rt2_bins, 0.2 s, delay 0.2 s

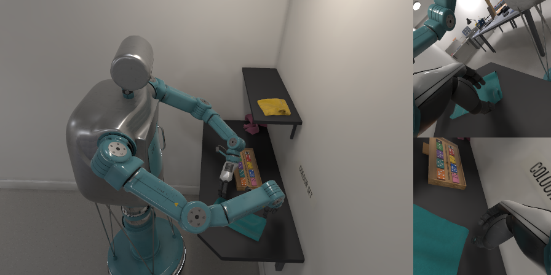R 611 -153 81, -11 -7 -99, 68 72 -13, 30, tips 15 24 125, 21 69 125, 4 69 125. L 429 -24 59, -6 -18 -98, 25 95 -19, 49, tips 15 -15 125, 21 -79 126, 4 -79 125. Base. Camera 345 -793 961, 0 79 -61, 100 2 3

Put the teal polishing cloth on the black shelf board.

0 120 110 142 138 127 112 174 128 128 128 128 128 128 128 128 128 132 120 131 131 128 154 114 128 128 128 128 128 128 128 128 128 128 128 128
